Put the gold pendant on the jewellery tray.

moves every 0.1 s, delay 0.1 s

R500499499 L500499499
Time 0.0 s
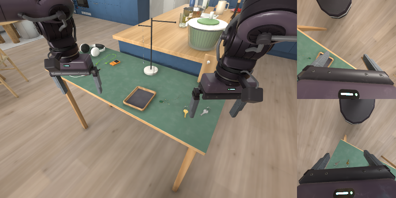C543 R545578318500600500400500498110e603506270 L442579344500600500400500498110e405506278

B503500495
B512500482
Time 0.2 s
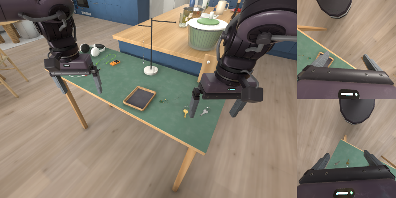C543 R545578318500600500400500498110e603506270 L442579344500600500400500498110e405506278

B524499466
B534499453
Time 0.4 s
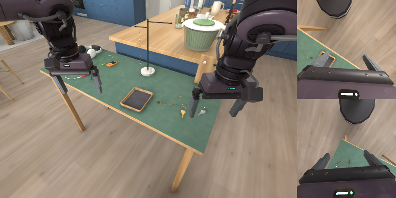C543 R545578318500600500400500498110e602506272 L442578344500600500400500498110e405506278

B539498444
B541498441
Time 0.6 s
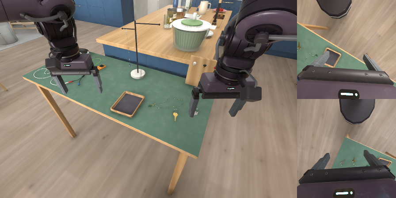C543 R545578318500600500400500498110e601506271 L442579344500600500400500498110e405506275

B538498445
B532498454
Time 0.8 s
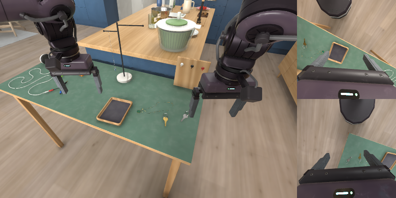C543 R545578318500600499400500498110e603506269 L442579344500600499400500498110e406506278

B522499467
B511500484
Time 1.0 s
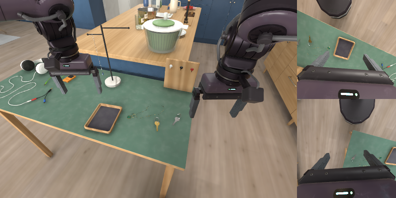C543 R545578317500600500400500498110e602506269 L442579343500600500400500498110e404506275

hold
hold
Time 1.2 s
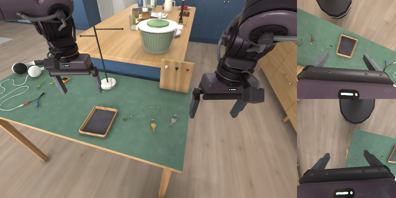C543 R545578317500600500400500498110e602506268 L442579343499600499400499498110e405506277

L499500498
R500501501
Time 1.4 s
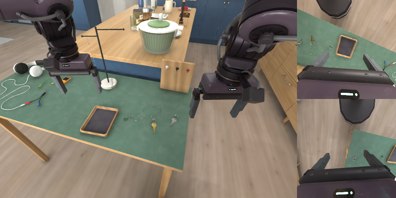C543 R545578317500600500400500498110e603506270 L442578343500600500400500498110e405506279

hold
hold
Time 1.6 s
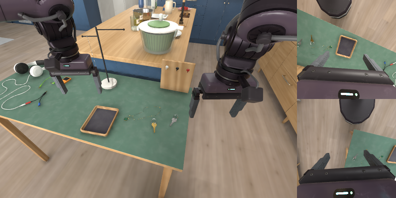C543 R545578318500600500400500498110e603506270 L442579344500600500400500498110e406506279

hold
hold
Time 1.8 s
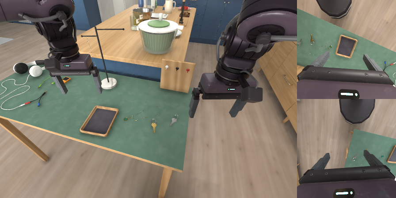C543 R545578317500600500400500498110e603506270 L442579343500600500400500498110e405506278

L502502500500502500491
L505506502500505500482e508498504
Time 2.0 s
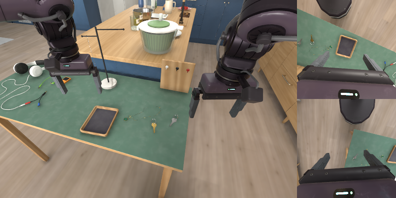C543 R545578317500600500400500498110e603506270 L442579343500600500400500498110e405506278

L509511504500509500500e512495504
L513514505500512500473e514496506
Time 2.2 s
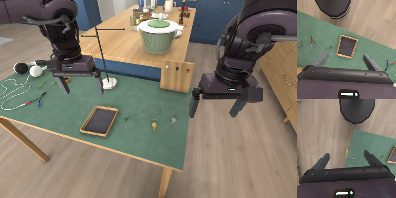C543 R545578318500600500400500498110e603506270 L443580344500600500400500502110e407505279

L516517506500515500500e514501511
L518519508501517500478e514505514
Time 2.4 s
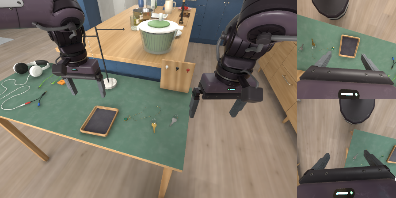C543 R545578318500600500400500498110e603506270 L447584346500600499401500514089e410504280

L518521509501518500500e515506515
L518521508500518500491
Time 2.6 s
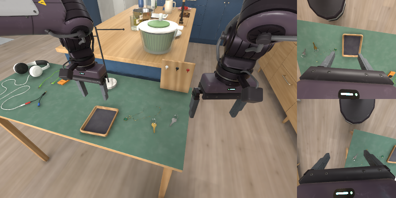C543 R545578317500600500400500498110e603506270 L451589348499600500404499527074e412505283

L518520508500518499500
L518520508501518499490
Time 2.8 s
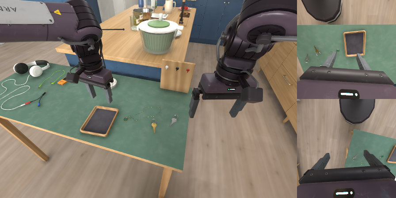C543 R545578317500600500400500498110e603506270 L455594350499600499409500541065e416507286

L518521508501517500500e513515517
L518521508500517500491e513519519
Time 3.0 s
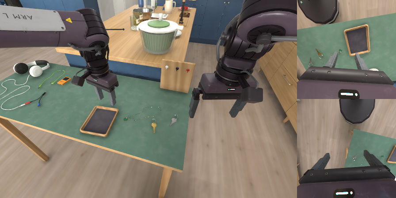C543 R545578317500600500400500498110e603506270 L459599352500600500415500553055e418508289

L517521508500518500500e514517516
L516521508501518500494
